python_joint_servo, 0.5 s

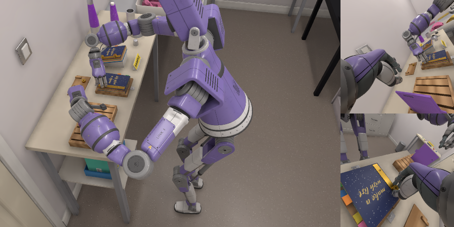R joints 89 31 -78 62 111 -80 -90, 521 -126 910, 0 0 -100, -40 92 0, 13, tips 15 33 124, 24 62 126, 6 60 125, -10 40 64. L joints 63 56 -40 107 95 -44 -28, 519 128 1055, 24 -39 -89, -47 75 -46, 13, tips 15 -33 124, 24 -61 125, 7 -61 125, -10 -40 66. Torso joints 476. Base. Camera 27 939 2012, 8 -64 -77, -99 -15 2
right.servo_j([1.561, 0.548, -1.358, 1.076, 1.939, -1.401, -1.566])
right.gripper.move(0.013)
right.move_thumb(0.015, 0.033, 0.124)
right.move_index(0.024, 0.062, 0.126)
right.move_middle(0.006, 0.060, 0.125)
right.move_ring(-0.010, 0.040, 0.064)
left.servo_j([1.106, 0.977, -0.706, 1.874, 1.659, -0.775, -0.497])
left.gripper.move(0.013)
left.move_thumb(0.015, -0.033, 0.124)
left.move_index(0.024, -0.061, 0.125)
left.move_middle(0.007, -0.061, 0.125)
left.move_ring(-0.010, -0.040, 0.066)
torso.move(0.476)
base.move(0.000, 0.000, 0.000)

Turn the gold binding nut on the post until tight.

right.servo_j([1.532, 0.848, -1.471, 1.651, 1.451, -0.767, -0.255])
right.gripper.move(0.000)
right.move_thumb(0.016, 0.046, 0.120)
right.move_index(0.023, 0.054, 0.122)
right.move_middle(0.006, 0.054, 0.122)
right.move_ring(-0.010, 0.040, 0.058)
left.servo_j([1.105, 0.977, -0.707, 1.873, 1.658, -0.774, -0.498])
left.move_middle(0.006, -0.060, 0.125)
